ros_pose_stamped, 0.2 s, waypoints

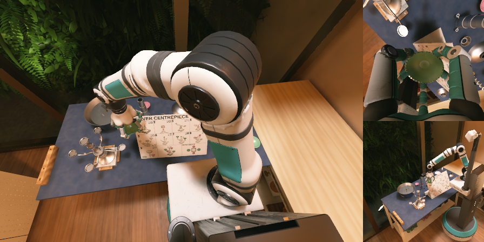R 378 374 294, 0 0 -100, 6 -100 0, 74, tips 0 -46 147, 43 -14 147, 27 36 146, -27 36 146, -42 -14 146. Base. Camera 9 179 896, 52 -8 -85, -14 -99 0
pose: {position: {x: 0.3784, y: 0.3740, z: 0.2941}, orientation: {x: 1.000, y: 0.028, z: 0.000, w: 0.002}}
gripper: {position: 0.0742}
thumb: {thumb_x: 0.0000, thumb_y: -0.0455, thumb_z: 0.1467}
index: {index_x: 0.0433, index_y: -0.0142, index_z: 0.1466}
middle: {middle_x: 0.0272, middle_y: 0.0362, middle_z: 0.1461}
ring: {ring_x: -0.0267, ring_y: 0.0356, ring_z: 0.1459}
little: {little_x: -0.0423, little_y: -0.0135, little_z: 0.1462}
base: {forward: 0.0000, left: 0.0000, turn_left: 0.000}

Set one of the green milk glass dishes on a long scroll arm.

pose: {position: {x: 0.3487, y: 0.4489, z: 0.2341}, orientation: {x: 0.999, y: 0.045, z: 0.001, w: -0.001}}
gripper: {position: 0.0704}
thumb: {thumb_x: 0.0000, thumb_y: -0.0441, thumb_z: 0.1459}
index: {index_x: 0.0401, index_y: -0.0130, index_z: 0.1458}
middle: {middle_x: 0.0259, middle_y: 0.0351, middle_z: 0.1459}
ring: {ring_x: -0.0260, ring_y: 0.0337, ring_z: 0.1455}
little: {little_x: -0.0393, little_y: -0.0145, little_z: 0.1452}
base: {forward: 0.0002, left: 0.0002, turn_left: 0.000}
